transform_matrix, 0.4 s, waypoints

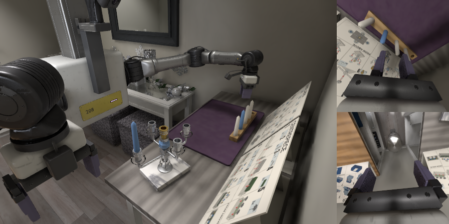R 500 -340 332, 0 0 -100, 0 100 0, 94. L 541 507 212, 0 -1 -100, -53 85 -1, 35. Base. Camera 779 -399 593, -55 68 -48, 79 62 -2
right matrix: -1.000 0.000 -0.001 0.500 0.000 1.000 0.001 -0.340 0.001 0.001 -1.000 0.332; gripper: 0.094
left matrix: -0.847 -0.531 0.002 0.541 -0.531 0.847 -0.008 0.507 0.003 -0.008 -1.000 0.212; gripper: 0.035
base: 0.000 0.000 0.000

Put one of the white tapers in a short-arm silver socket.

left matrix: -0.860 -0.510 0.001 0.558 -0.510 0.860 -0.002 0.616 0.000 -0.002 -1.000 0.173
